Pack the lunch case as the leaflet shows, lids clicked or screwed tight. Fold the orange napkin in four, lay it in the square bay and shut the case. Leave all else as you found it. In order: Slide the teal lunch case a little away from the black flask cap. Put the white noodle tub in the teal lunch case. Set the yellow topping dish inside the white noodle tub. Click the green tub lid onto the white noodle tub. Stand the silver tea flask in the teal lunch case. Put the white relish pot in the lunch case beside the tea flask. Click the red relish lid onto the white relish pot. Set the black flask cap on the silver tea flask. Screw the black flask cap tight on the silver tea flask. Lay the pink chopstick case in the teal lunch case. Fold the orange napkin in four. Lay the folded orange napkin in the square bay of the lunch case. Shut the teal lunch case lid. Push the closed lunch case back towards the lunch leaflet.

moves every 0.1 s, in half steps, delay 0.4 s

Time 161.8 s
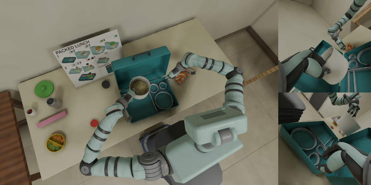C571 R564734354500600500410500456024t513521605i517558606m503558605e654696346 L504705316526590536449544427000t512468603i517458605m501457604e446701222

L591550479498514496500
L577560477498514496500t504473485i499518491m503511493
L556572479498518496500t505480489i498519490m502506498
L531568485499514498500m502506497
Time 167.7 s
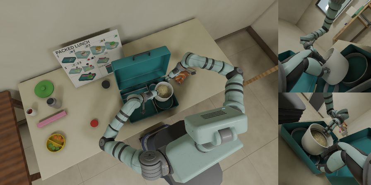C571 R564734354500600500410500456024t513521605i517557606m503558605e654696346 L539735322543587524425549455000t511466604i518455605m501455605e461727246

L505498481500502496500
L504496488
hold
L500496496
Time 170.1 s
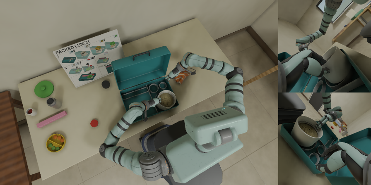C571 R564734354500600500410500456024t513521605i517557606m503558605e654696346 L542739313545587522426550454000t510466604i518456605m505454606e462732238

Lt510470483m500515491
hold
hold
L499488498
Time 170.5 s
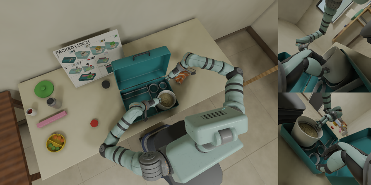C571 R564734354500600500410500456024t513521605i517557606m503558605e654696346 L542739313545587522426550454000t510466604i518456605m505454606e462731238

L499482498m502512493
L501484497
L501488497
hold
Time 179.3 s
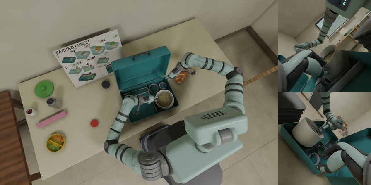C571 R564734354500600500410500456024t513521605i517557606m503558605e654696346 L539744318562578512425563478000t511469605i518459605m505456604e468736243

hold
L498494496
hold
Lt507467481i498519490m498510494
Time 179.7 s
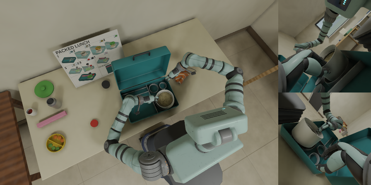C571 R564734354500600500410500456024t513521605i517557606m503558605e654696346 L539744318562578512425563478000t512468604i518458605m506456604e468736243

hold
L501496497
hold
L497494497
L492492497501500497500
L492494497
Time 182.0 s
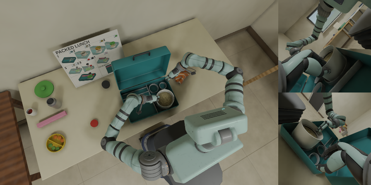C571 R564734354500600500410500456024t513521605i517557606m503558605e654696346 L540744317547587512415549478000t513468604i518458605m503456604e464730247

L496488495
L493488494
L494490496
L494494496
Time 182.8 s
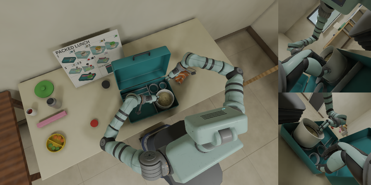C571 R564734354500600500410500456024t513521605i517557606m503558605e654696346 L539742317547587512415549478000t514468604i518457606m502456605e463728247

L501500497
L504500498
L504498500t506467481m500510495
L504496500
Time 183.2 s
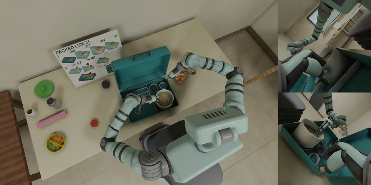C571 R565734354500600500410500456024t513521605i517557606m503558605e654696346 L539743317547587512415549478000t514468604i518457606m502456605e463729246

L506496500
L506496500m502509495
L506496498
L506496498
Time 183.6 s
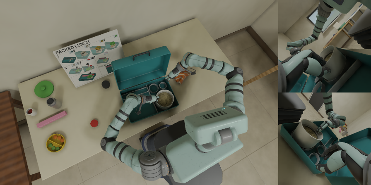C571 R564734354500600500410500456024t513521605i517557606m503558605e654696346 L539744317547587512415549478000t513468604i518457606m503456605e464729247

L506496500
hold
hold
L506496498
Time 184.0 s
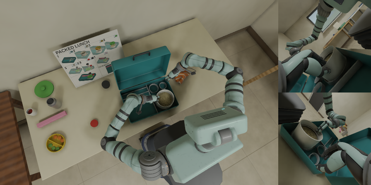C571 R564734354500600500410500456024t513521605i517557606m503558605e654696346 L540744317547588512415548478000t513468604i518457606m502456605e464729248

L503496497
L498494496
L497494497
L498494496
L498494496501500502500
L502494499498500505500
L506494500497500508500
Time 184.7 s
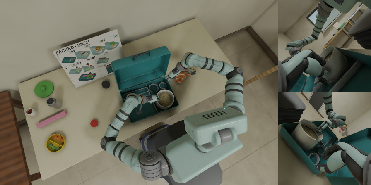C571 R564734354500600500410500456024t513521605i517557606m503558605e654696346 L540744317547588512415548478000t513468604i518457606m502456605e464729247

L507494501497500508500
L507496501497500508500t505467481m502510494
L506496500497500508500
L508498499497500508500
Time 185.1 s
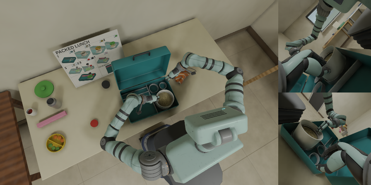C571 R564734354500600500410500456024t513521605i517557606m503558605e654696346 L540743317545589511414546478000t513468604i518457606m502456605e463728248

L511498500498500505500
L511498500499500503500
hold
hold
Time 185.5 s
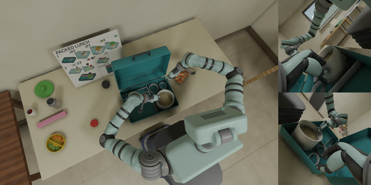C571 R564734354500600500410500456024t513521605i517557606m503558605e654696346 L540743317538592508411539476000t513468604i518458606m506456604e462725252

L506498498
hold
hold
L506500500501500502500t502482492i499509496m498505497
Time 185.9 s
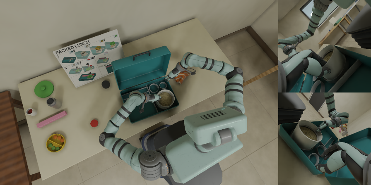C571 R564734354500600500410500456024t513521605i517557606m503558605e654696346 L541744318535593507410536476000t513468604i518458605m507457604e462724253

L506498500t500499500i500501500m500501500
Lt500501500i500499500m500499500
Lt500501500m501499500
Lt500501499i499499499m501498499
L498496496t500501499i500498499m501497500
L498484496t500506499i500488498m500490500
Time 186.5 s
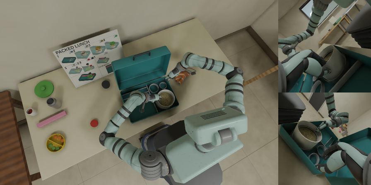C571 R564734354500600500410500456024t513521605i517557606m503558605e654696346 L542744318534594507410535476000t513469605i519457606m507456604e463723254

L499470498t500509499i500483497m498490501
L501458497t500506500i500486497m498491501
L501452497i499494500m497496501
L499458498t500500501
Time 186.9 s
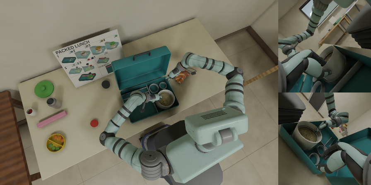C571 R565734354500600500410500456024t513521605i517557606m503558605e654696346 L542743318534594507410535476006t513473604i518455606m508454604e462723254

L499468498i500502501m498499500
L499478498t500499500
L501488497i500501500
L501492497
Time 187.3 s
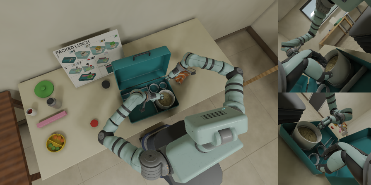C571 R564734354500600500410500456024t513521605i517557606m503558605e654696346 L542734318534594508410535476025t513479604i518441605m505444605e460718256

hold
hold
hold
hold
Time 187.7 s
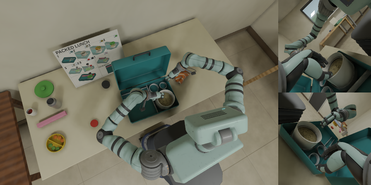C571 R564734354500600500410500456024t513521605i517557606m503558605e654696346 L542731318534594508410535476024t513479604i518442605m504443605e460716257

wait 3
R501480497
R501464497
R499462498
R499470498
R501482497
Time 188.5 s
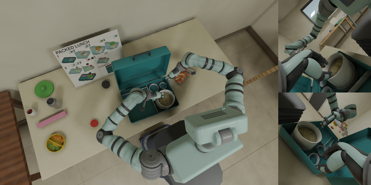C571 R565733354500600500410500456024t513521605i517557606m503558605e654696346 L542731318534594507410535476023t513478604i518443605m504443605e460716257

R501492497
hold
hold
hold
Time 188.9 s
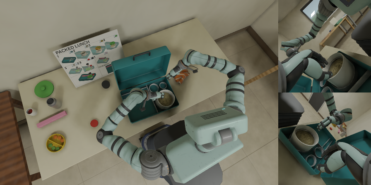C571 R564726354500600500410500456024t513521605i517557606m503558605e654692346 L542731318534594508410535476023t513478604i518443605m504443605e460716257

hold
R498498496
hold
R499496498
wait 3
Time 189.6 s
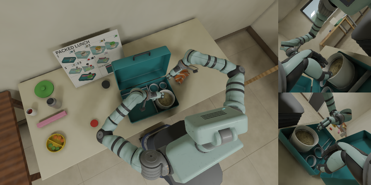C571 R564726354500600500410500456024t513521605i517557606m503558605e654692346 L542731318534594508410535476023t513478604i518443605m504443605e460716257

B494506500
B484517500
B474527499
B466534499
B463538499
L501498497 B464537498
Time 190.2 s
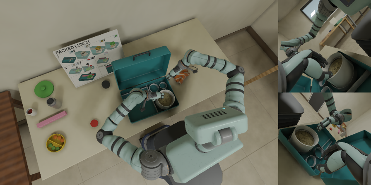C571 R564727353499600499410499456024t513521605i517557606m503558605e653692345 L541731317534594507410535475023t513478604i518443605m504443605e459716256

B468532499
B476524499
B487513499
hold
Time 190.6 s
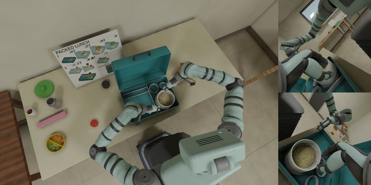C571 R556725330500600501410500456024t513521605i517557606m503558605e647692326 L533730294535594508410535476023t513478604i518443605m504443605e452716237

hold
hold
hold
hold
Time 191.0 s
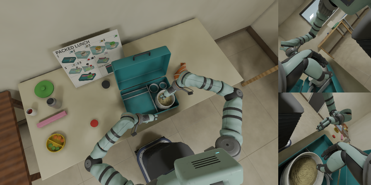C571 R552726319500600500410500457024t513521605i517557606m503558605e642692312 L530731283535593508410536476023t513478604i518443605m504443605e448716224

hold
hold
hold
hold
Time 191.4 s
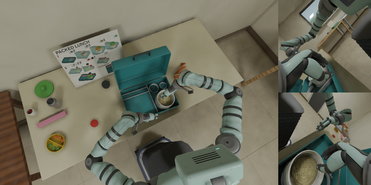C571 R553726320500600500410500457024t513521605i517557606m503558605e642692312 L530731284534594507409535476023t513478604i518443605m504443605e448716224

hold
L470498491502494504500t500498500
L437500483500488506500t500494499i500503500m500502500
L415502479501486508500t500499500i500501500m500501500
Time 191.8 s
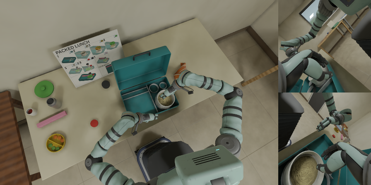C571 R553726320500600500410500457024t513521605i517557606m503558605e642692312 L530731284534594507409535476023t513478604i518443605m504443605e448716224

L405502479502484510500t500501500
L400502479500482511500
L399502477500480511500
L399504477500482511500
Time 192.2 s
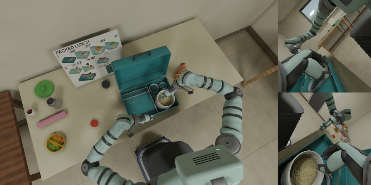C571 R553726320500600500410500457024t513521605i517557606m503558605e642692312 L521731282531595510410533471019t513475604i518444605m504444605e444714218

L399504477500482511500
L402504478502482510500
L401504476502482510500
L399504477501482513500
